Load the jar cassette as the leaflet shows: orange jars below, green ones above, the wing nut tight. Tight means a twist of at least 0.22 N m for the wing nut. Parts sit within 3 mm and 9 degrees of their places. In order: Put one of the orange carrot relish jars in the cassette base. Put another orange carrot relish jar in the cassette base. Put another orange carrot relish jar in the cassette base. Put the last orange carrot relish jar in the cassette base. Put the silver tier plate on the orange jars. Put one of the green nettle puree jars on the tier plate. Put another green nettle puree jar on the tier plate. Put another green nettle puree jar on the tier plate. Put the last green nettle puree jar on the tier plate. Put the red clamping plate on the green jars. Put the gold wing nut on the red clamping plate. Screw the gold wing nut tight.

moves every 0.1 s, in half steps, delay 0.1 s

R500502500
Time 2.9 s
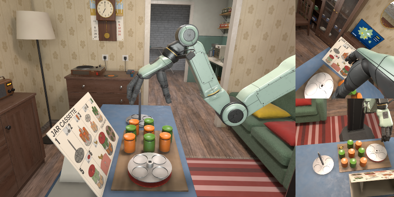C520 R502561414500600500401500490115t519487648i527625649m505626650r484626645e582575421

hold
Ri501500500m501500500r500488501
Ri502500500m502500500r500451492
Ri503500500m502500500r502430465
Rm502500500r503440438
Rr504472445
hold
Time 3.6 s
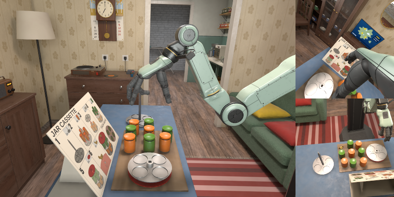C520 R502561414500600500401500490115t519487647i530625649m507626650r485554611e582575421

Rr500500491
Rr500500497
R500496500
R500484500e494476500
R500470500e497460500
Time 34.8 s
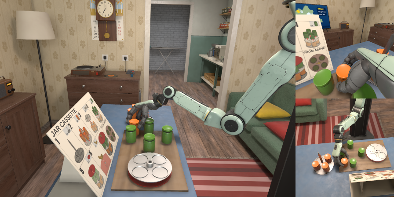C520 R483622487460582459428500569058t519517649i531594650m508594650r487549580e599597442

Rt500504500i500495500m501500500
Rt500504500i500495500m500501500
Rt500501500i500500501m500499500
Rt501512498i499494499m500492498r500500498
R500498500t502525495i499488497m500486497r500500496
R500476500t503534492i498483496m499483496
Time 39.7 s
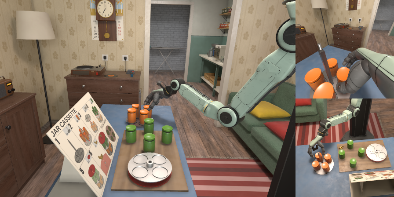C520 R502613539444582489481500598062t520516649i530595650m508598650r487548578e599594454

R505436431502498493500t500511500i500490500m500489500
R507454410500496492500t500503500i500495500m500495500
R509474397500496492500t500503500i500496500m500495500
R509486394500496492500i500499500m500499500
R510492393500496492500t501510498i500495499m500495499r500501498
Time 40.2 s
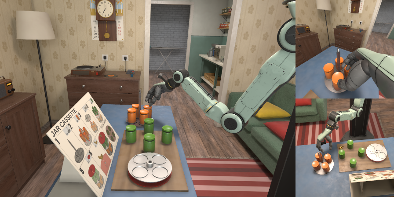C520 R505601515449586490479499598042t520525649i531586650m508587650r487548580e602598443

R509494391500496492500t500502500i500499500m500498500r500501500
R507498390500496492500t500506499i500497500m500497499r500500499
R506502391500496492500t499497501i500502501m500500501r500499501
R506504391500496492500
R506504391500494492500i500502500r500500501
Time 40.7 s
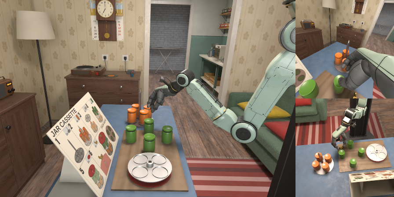C520 R507600485456589491477499597037t519529649i531584650m508585650r487548579e607601431

R504506393500494492500
R503510391500496492500
R502512390500496492500
R500512391500496492500
R500516391500496492500
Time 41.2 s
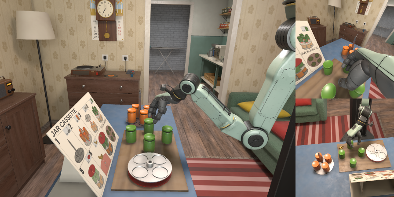C520 R508601459462592491474499597038t519528649i531585650m508585650r487548580e611603424

R499520392499496493500
R496524392499496493500
R492528394
R489534397
R486544399
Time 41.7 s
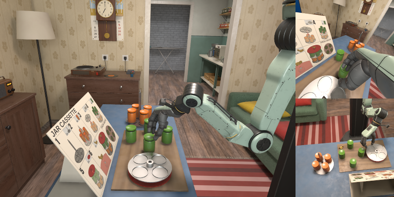C520 R508607429466594491473499596038t519528649i531585650m508585650r487548580e611603418

R486552416
R488556439
R491544464
R496522487
hold
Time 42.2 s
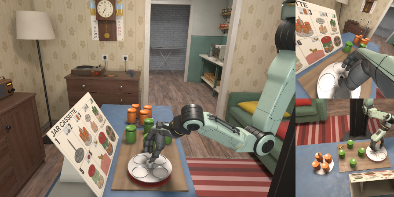C520 R504619412467594491472499596038t519528649i531585650m508585650r487548580e611602414

hold
R501522501
R500544500
R500546500499500499500
R500536500
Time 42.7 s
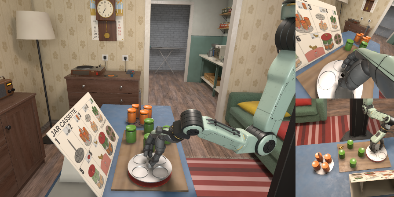C520 R504625412467594490472500596038t519528649i531585650m508585650r487548580e612603415

R500520500
hold
hold
Rt500505500i500497500m500496500
Rt500506500i500495500m500494500
Rt500506500
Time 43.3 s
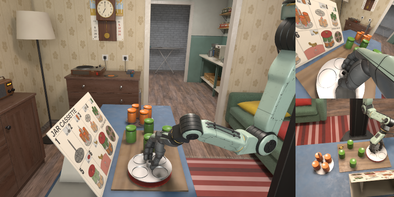C520 R504628412467594490472501596037t519528649i531585650m508584650r487548580e614603415

Rt500506500i500495500m500494500
Rt500505500i500495500m500494500
Rt500500499i500495500m500494500
Ri500495500m500500499
Rt500509498i500498499m500496498
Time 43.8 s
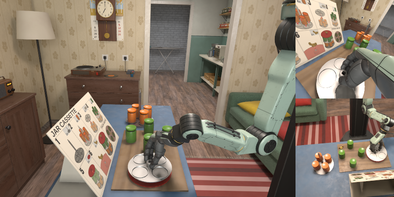C520 R505628413467594490472501596025t519533649i531577650m508577651r487548580e614603415

Rt502523494i499493497m499491496r500500497
Rt503534489i498487496m499484494r500500496
Rt504536487i497485495m499482493
Rt503534487i497484495r500500497
Rm499482492r500500497
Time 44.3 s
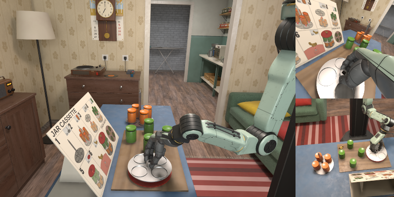C520 R505628412467594490472501596020t520537649i531576650m508576650r487548576e614603415

Rr500500497
Rr500501497
R500496500r500501497
R500484500
R499462501r500501497
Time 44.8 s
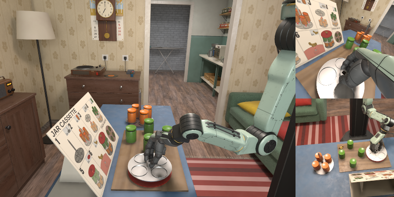C520 R505626412468594490472501596020t520537649i530576650m507576650r487549571e613603415

R500440503
R498424513
R497416531r500501498
R494422554
R490436573
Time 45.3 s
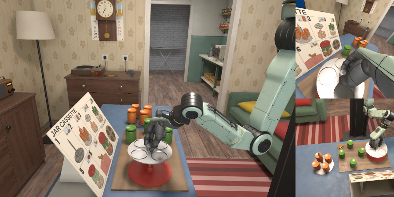C520 R504608417467594490472501596020t520537649i530576650m507576650r487551568e607602414

R490448588
R490456593503504500500
R490460593503508500500
R490462593501510499500
R490462593501512499500t502533487i498484494
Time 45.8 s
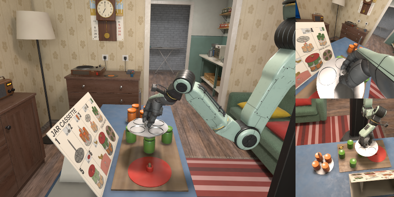C520 R501594445468594491476501597020t520537649i530576650m507576650r487551567e596599420

R489464595503512500500
R489466595503512500500
R490466593501512499500
R490468593501512499500
R489470595503512500500
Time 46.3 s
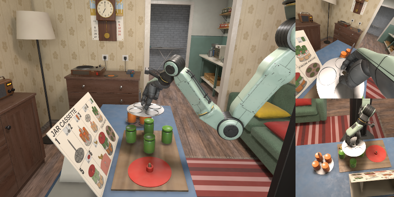C520 R498585468468595495486501599020t520537649i531576649m507576650r487551567e586594428

R489470597503512500500
R487472599501512499500
R487476599501512499500
R486478597503510500500
R486482597501508501500
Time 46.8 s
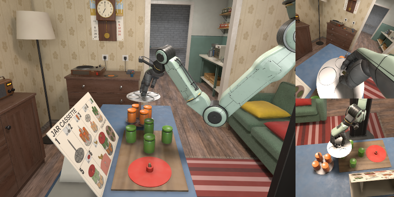C520 R495578496469595499496500600020t520537649i531576649m507576650r487551567e575586441

R487488599
R486494600501502501500t501533487
R486500600
R484504593
R487510579
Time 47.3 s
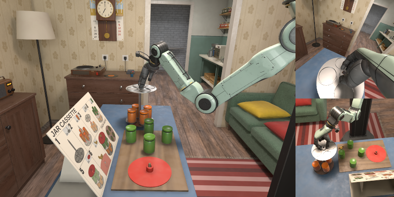C520 R491576524469595499499501600020t520537649i531575649m507576650r487551567e570578456

R492510552
R495506521
hold
hold
R500500497
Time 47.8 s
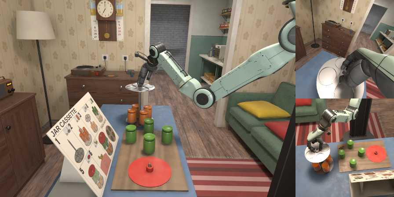C520 R489577533469595500499500600020t520537649i531575649m507576650r487551567e570574462

hold
R500502500
R501512499501496499500
R503522497501494499500
R501526499500492500500
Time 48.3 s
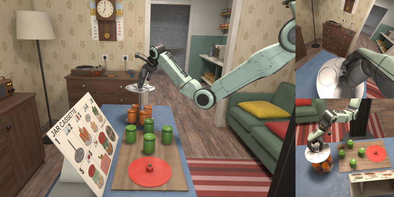C520 R489579533470595500497499600020t519537649i531575649m507576650r487551567e570574462

R500524500500492500500
R501524501500494500500
R503526500500496500500
R501532499
R500538500501498501500
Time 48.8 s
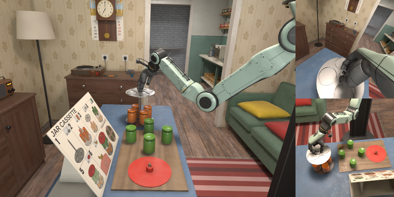C520 R490586533470595498492500600020t520537649i531575649m507576650r487551567e573578461

R500548500
R501556499
R501558499t500532487
R500558500
R500558500
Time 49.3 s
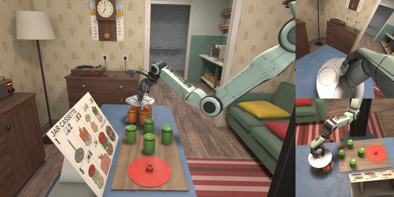C520 R489602533470595498491499600020t519537649i531575649m507576650r487551567e578583457

R501554499
R501542499
R500526500
R501512499
hold
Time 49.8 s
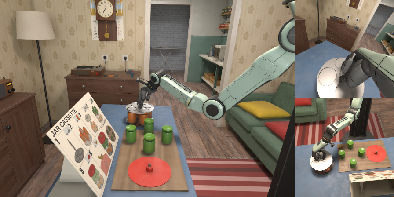C520 R489612533469595498491499600020t519537648i531575649m507576650r487551567e581585455

hold
R500502500t500525492i498488496m500486495
Rt500509498i499496499m500495499
Rt500499500i500501500m500501500
R500502500
R500502500i500501500
Rt500500499m500501500
hold
R500500500t500497500i500504500m500504500
R500498500t500492500i500509500m500507499r500498505
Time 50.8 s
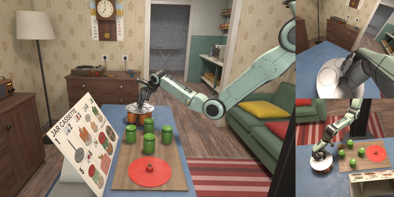C520 R489612533469595498491499600025t519534648i531578650m507579651r487551567e581585455

R506488500t500489500i500513500m501509499r500499506
R513472499t500489500i500512500m501510500r500499506
R528464492499502501500t501490500i500511500m501510500r500499507
R550462480499504504500t501490500i500510500m500510500r500499506
R563468461498508510500i500506500m500507500r500499505
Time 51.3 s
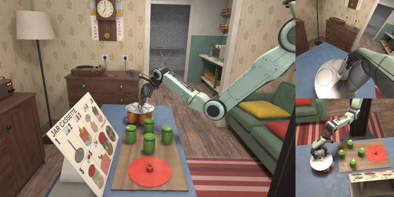C520 R496604531468595498493499600058t520518648i531597650m508595650r487549577e584587454

R566476444498514516500i500502500
R555490427500518520500
R539500414500520523500
R524510407500522525500
R510516404501522524500
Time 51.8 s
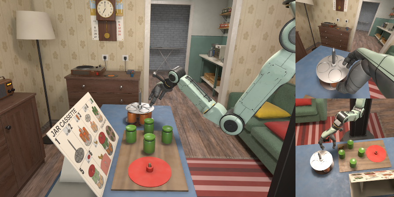C520 R508600513452587505508499600065t520514648i531599650m508598650r487548579e597597442

R496522407502520523500
R484528412501518521500
R481538432501512516500
R484548457
R489540477500500503500
